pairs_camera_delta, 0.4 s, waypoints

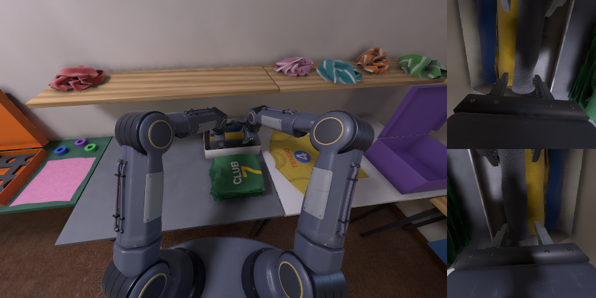R 111 -67 814, -15 31 94, -10 -95 30, 55. L -14 -55 805, 6 30 95, 11 95 -31, 55. Base. Head 0 48. Camera 654, 0 -67 -74

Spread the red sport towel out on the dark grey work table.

R: position x=+14 y=+13 z=-146 rotation rx=+16.2 ry=-1.5 rz=+0.9 | L: position x=+15 y=+15 z=-146 rotation rx=+16.3 ry=-1.5 rz=+1.5 | base forward=+0 left=+0 turn_left=+0.0 | head pan=+0.1 tilt=+0.0
